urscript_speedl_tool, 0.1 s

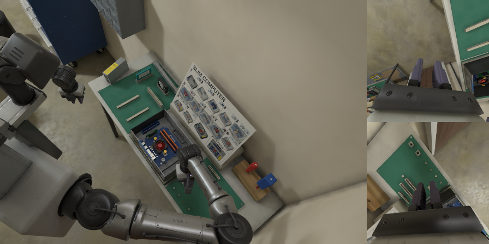R 101 1051 228, 5 90 -42, -99 0 -13, 13. L -419 1052 617, 1 100 0, 100 -1 3, 24. Base. Camera 1254, 7 90 44, 100 -8 0

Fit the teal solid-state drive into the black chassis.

speedl(in_tool([-0.021, -0.001, -0.009, 0.02, 0.00, -0.04]), a=5) # right
rq_move(221) # right
speedl(in_tool([0.000, 0.000, 0.000, 0.00, 0.00, 0.00]), a=5) # left
rq_move(189) # left
set_base([-0.002, 0.000, -0.04])
